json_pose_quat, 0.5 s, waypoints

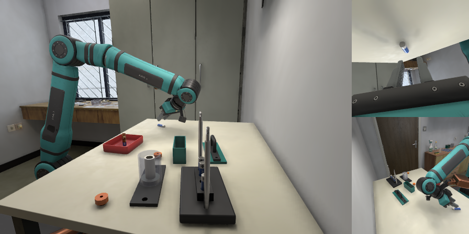R 572 229 893, -73 30 -62, -39 -92 1, 29. Camera 961 -565 1090, -36 91 -22, 93 36 -2
{"arm": {"position": [0.572, 0.229, 0.893], "rotation": [0.083, -0.881, 0.179, 0.430], "gripper": 0.029}}

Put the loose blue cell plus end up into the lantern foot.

{"arm": {"position": [0.575, 0.236, 0.856], "rotation": [0.086, -0.874, 0.171, 0.446]}}
